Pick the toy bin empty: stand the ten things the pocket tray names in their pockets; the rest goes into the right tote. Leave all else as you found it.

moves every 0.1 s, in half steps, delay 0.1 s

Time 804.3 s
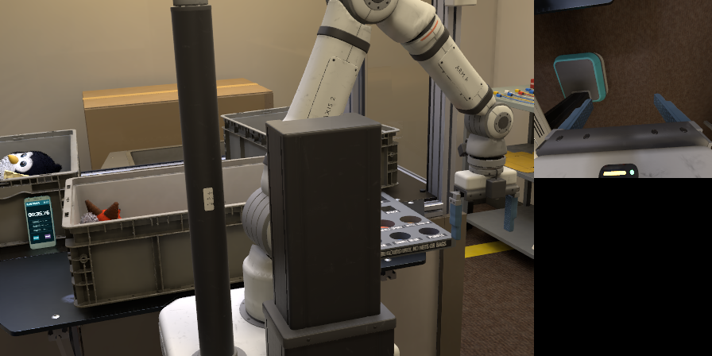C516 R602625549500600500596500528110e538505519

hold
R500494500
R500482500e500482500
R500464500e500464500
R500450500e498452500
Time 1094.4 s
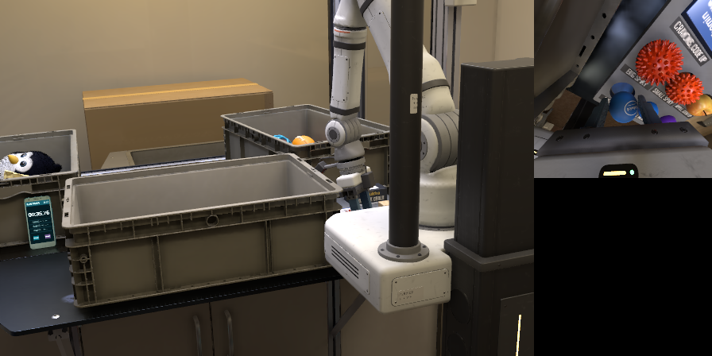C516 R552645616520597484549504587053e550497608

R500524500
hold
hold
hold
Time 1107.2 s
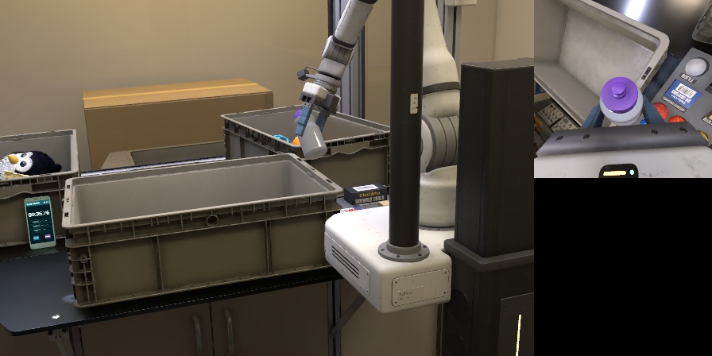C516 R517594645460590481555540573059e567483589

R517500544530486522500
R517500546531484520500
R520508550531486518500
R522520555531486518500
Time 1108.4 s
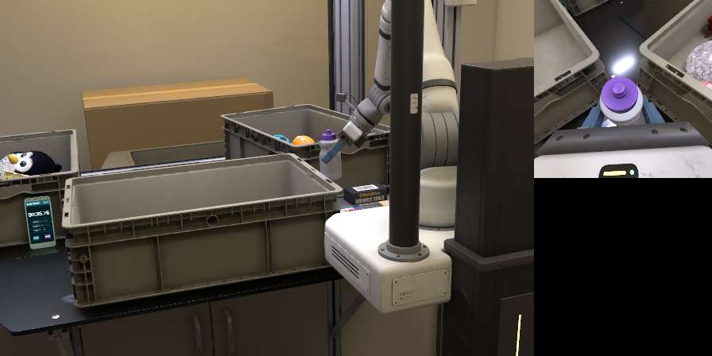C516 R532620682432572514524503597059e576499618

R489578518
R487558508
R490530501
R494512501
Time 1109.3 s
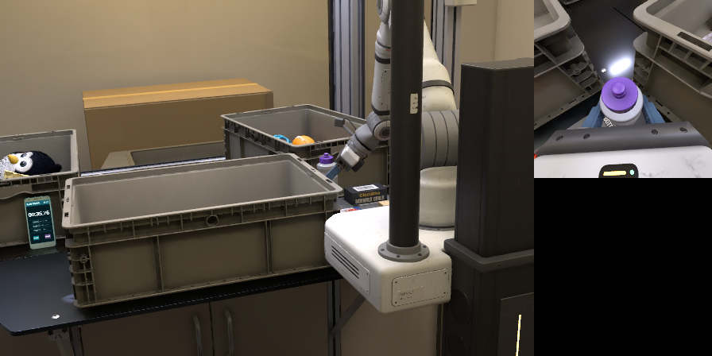C516 R530635685431571516523500597059e575512631

R493516495
R498514498500500502500
R500512500
R500512500
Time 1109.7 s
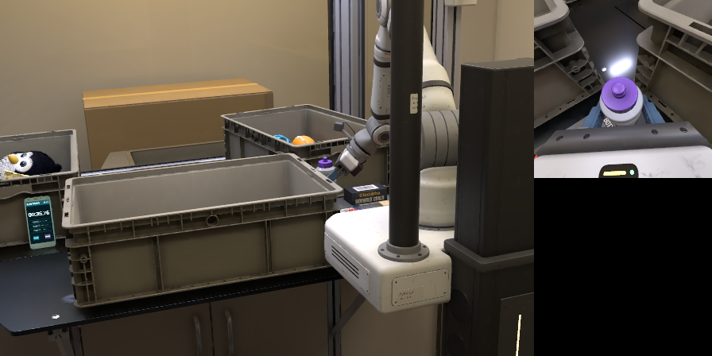C516 R529638685430570516523500597059e574514633

R500516500
R500520500
R500522500
R500522500
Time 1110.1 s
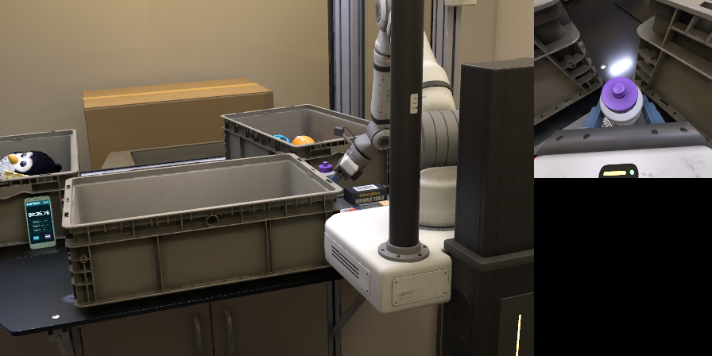C516 R529642685430570516523500597059e574516635

R500514500
hold
hold
R500502500500500500519
hold
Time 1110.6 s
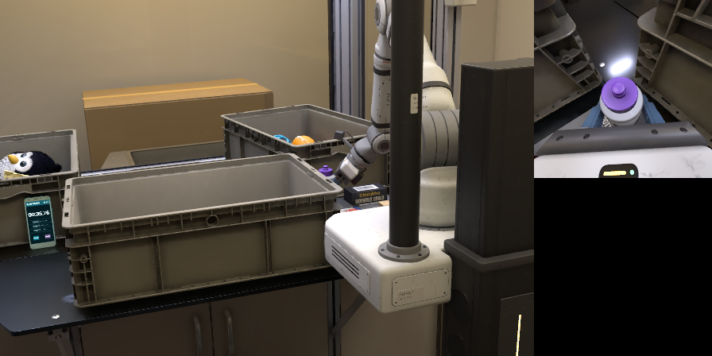C516 R529644685430570516523500597059e574518636

hold
hold
hold
hold
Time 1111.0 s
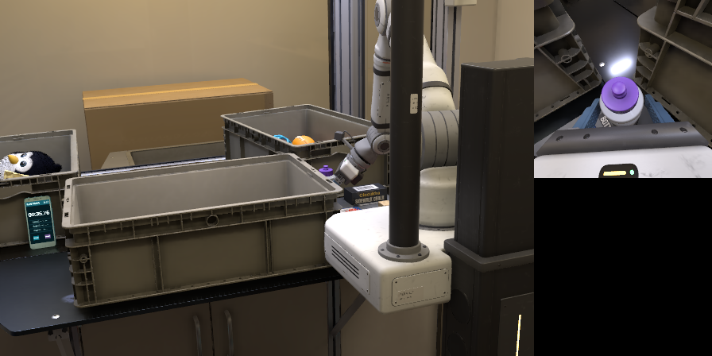C516 R529645685430570516523500597078e574519637

R508490499
R521476495
R531460491
R535448491
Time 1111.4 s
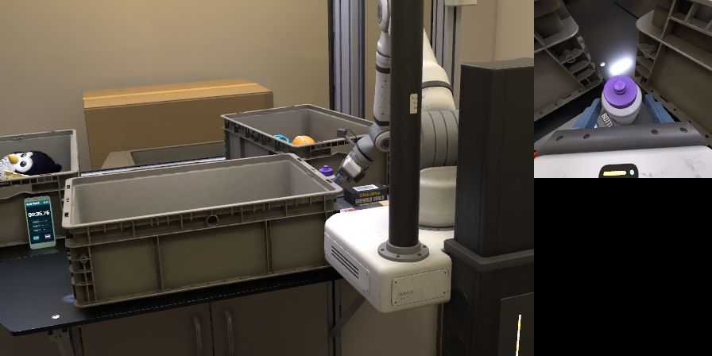C516 R532642684430570516523500597078e575517635

R531434491
R523420494
R516408496
R510404497
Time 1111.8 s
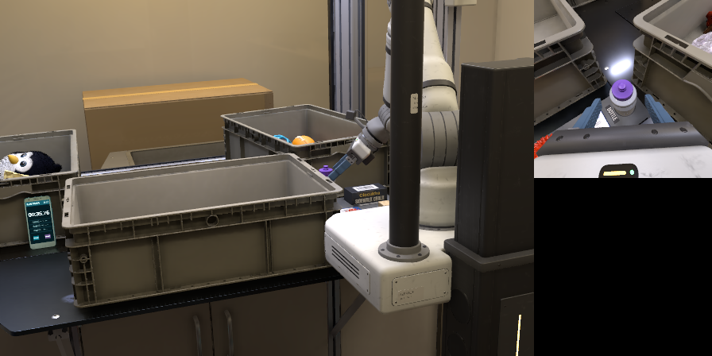C516 R537627683430570516523500597078e579507627

R506400497
R504396497
R500394500
R500396500
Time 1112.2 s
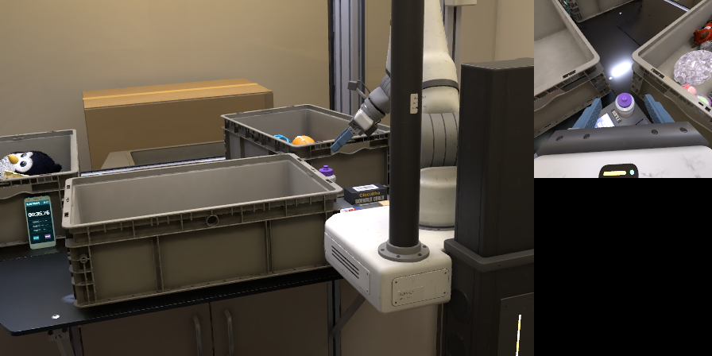C516 R539607682430570516523500597078e580496614

R498406500
R500426500
R500452500
R500478500500500500500
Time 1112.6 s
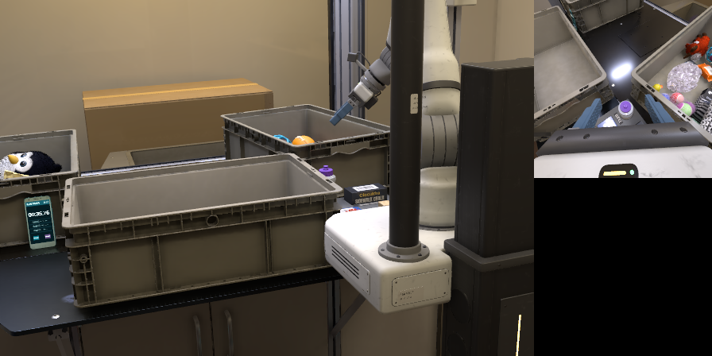C516 R539589682430570516523500597078e580488602

hold
hold
hold
hold
